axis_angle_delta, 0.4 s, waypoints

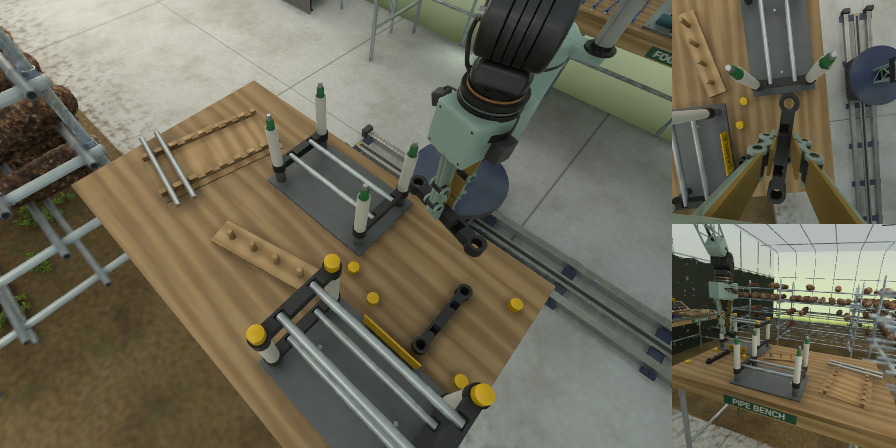R 821 199 236, 1 1 -100, -97 26 -1, 23. Camera 1248 312 777, -39 -36 -85, -69 72 1

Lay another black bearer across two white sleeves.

position: -1.1 -5.6 4.5; rotation: -0.01 0.02 -1.00 31.7; gripper: 0.1
